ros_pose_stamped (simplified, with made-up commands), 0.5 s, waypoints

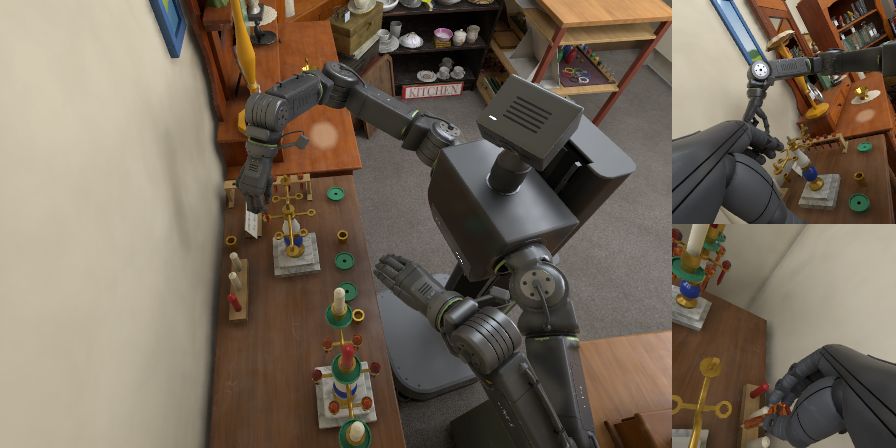R 533 -156 302, 0 0 -100, 64 77 0, 11, tips 13 27 104, 19 47 104, 5 53 105, -9 36 47, -19 35 43. L 317 123 333, -2 -48 -88, -45 79 -42, 81, tips 13 10 103, 18 -89 104, 3 -90 105, -11 -90 102, -24 -88 86. Base. Camera 534 386 951, -17 -55 -81, -95 30 0
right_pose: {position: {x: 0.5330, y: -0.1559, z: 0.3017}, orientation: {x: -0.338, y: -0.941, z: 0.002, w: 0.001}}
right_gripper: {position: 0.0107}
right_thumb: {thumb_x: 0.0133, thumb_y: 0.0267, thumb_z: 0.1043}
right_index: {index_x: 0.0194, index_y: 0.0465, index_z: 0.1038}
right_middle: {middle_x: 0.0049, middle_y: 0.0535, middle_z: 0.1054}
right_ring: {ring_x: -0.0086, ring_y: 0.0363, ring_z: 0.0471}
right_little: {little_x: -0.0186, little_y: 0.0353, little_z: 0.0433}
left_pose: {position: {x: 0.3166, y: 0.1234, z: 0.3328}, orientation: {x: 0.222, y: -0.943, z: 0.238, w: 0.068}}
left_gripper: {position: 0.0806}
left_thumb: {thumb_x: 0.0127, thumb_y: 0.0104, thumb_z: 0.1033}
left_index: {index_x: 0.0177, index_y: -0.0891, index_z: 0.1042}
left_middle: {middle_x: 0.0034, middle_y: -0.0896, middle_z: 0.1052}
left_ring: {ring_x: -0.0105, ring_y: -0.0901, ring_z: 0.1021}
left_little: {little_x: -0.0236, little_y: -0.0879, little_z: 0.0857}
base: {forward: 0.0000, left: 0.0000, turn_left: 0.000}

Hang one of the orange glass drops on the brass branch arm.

right_pose: {position: {x: 0.5233, y: -0.1326, z: 0.2913}, orientation: {x: -0.287, y: -0.958, z: -0.001, w: -0.001}}
right_gripper: {position: 0.0002}
right_thumb: {thumb_x: 0.0113, thumb_y: 0.0337, thumb_z: 0.1023}
right_index: {index_x: 0.0194, index_y: 0.0465, index_z: 0.1048}
right_middle: {middle_x: 0.0049, middle_y: 0.0465, middle_z: 0.1024}
right_ring: {ring_x: -0.0083, ring_y: 0.0365, ring_z: 0.0473}
right_little: {little_x: -0.0186, little_y: 0.0353, little_z: 0.0423}
left_pose: {position: {x: 0.3166, y: 0.1232, z: 0.3329}, orientation: {x: 0.221, y: -0.943, z: 0.238, w: 0.068}}
base: {forward: 0.0000, left: 0.0002, turn_left: 0.000}
